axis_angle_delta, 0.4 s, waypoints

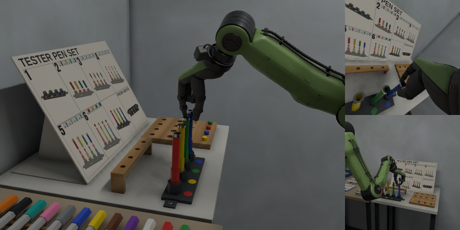R 460 -312 982, 3 -1 -100, 80 -61 3, 8, tips 13 31 125, 18 63 125, 6 44 72, -10 41 64. Camera 269 366 1208, 31 -90 -31, -94 -34 3

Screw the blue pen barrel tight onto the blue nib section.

rotation: 0.91 0.06 0.42 0.1; gripper: 0.1; thumb: -0.6 1.1 -0.1; index: 0.7 -1.0 -0.1; middle: 0.0 0.0 0.0; ring: 0.0 0.0 -0.1
